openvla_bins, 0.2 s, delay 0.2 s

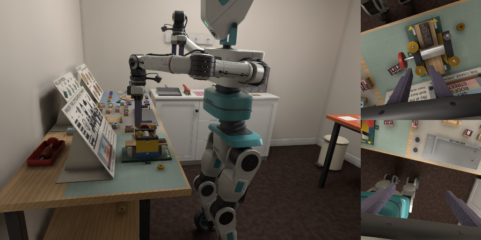R -21 -307 1366, -5 95 31, -29 -31 91, 128. L -185 8 1060, -5 95 31, 8 31 -95, 42. Base. Camera 1327, 5 -95 -31

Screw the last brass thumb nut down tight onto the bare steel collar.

128 128 128 128 128 128 255 146 131 103 132 53 104 84 128 128 128
